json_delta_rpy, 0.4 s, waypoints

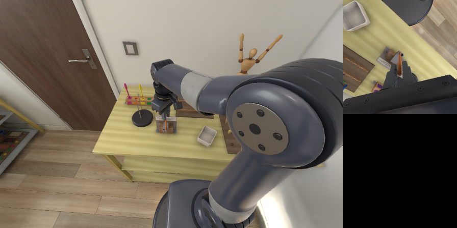R 385 211 209, 0 0 -100, -83 55 0, 14. Base. Head 4 50. Camera 17 159 662, 64 4 -76, 7 -100 0

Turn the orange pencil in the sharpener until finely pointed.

{"arm": {"position": {"x": 0.0, "y": -0.1, "z": 0.9}, "rotation": {"roll": -0.1, "pitch": 0.1, "yaw": 55.3}}, "base": {"forward": 0.4, "left": 0.6, "turn_left": 0.0}, "head": {"pan": 0.0, "tilt": -0.1}}
